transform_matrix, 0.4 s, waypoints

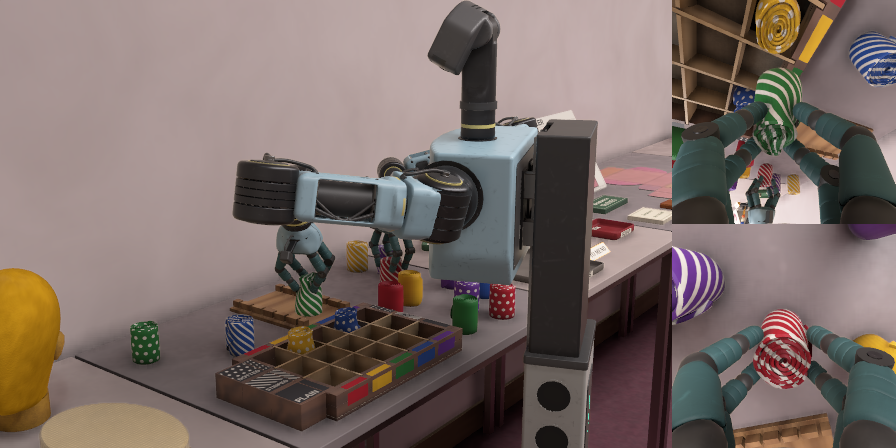R 332 -429 884, 0 0 -100, -80 60 0, 36, tips 19 -25 131, 19 27 131, -19 26 132, -19 -27 131. L 376 29 982, 3 -34 -94, 100 5 2, 21, tips 19 15 131, 19 -22 132, -19 -27 132, -19 6 132. Base. Camera -239 1597 1536, 32 -91 -25, -94 -33 -2
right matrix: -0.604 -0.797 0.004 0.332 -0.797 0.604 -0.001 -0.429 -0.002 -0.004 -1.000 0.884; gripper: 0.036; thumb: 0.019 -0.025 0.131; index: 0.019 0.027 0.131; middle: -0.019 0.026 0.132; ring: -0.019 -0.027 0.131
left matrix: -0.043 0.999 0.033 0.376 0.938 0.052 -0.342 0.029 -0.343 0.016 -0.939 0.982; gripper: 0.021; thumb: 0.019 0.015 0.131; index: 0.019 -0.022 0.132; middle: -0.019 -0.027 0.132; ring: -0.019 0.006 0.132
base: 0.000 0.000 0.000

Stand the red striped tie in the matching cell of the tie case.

right matrix: -0.604 -0.797 0.005 0.331 -0.797 0.604 -0.001 -0.430 -0.002 -0.005 -1.000 0.897; gripper: 0.014; thumb: 0.019 -0.017 0.131; index: 0.019 0.018 0.131; middle: -0.019 0.019 0.131; ring: -0.019 -0.018 0.131
left matrix: 0.335 0.935 -0.119 0.284 0.880 -0.355 -0.315 0.041 -0.337 0.001 -0.942 0.927; gripper: 0.006; thumb: 0.019 0.013 0.130; index: 0.019 -0.015 0.130; middle: -0.019 -0.022 0.131; ring: -0.019 -0.002 0.129
